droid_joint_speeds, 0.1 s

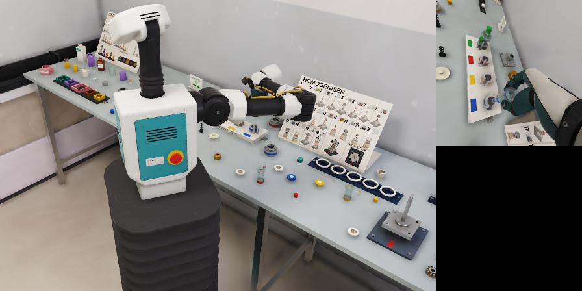R joints -7 80 98 66 -49 22, 453 -559 151, 0 0 -100, 99 -14 0, 20, tips 14 28 124, 23 62 125, 6 63 125, -10 43 56, -22 42 51. Torso joints 391. Base. Camera -1029 191 1017, 78 -30 -55, -35 -94 2

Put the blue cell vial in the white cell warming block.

[0.74, -0.48, -0.55, 0.71, -0.71, -1.98, 0.95, 0.000, 0.000, 0.000, 0.000, 0.000, 0.000, 0.000, 0.000, 0.000, 0.000, 0.000, 0.000, 0.000, 0.000, 0.000, 0.000, 0.000, 0.000, 0.00]
